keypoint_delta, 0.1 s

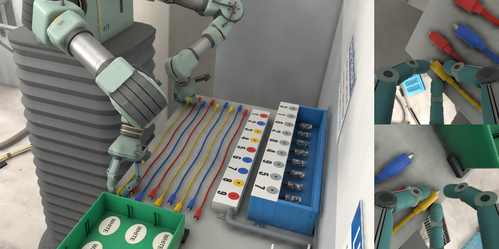R -163 711 813, -20 83 -53, -96 -28 -7, 22, tips 0 -19 146, 17 9 146, -17 10 146. L 33 710 1365, 18 80 57, 71 30 -64, 23, tips 0 19 146, 17 -10 147, -17 -9 146. Base. Camera 730, 2 52 85, 100 -4 0

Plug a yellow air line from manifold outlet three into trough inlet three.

R501517520487475464480465471t500497502i500500500m498501501 L491516488508478528499469528t500505502i500499500m499499501 B500500500
